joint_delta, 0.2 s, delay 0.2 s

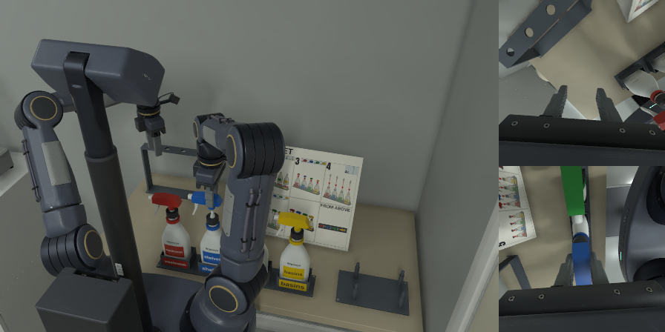R joints -76 14 -44 111 -5 68 124, 320 -61 1124, -1 4 -100, -100 0 1, 23. L joints 12 31 37 78 -37 86 -15, 507 186 1137, 0 0 -100, -69 -72 0, 46. Torso joints 572. Base. Camera -577 -392 1891, 80 20 -57, 24 -97 -1

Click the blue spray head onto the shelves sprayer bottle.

R511508500507506483489477 B500500500
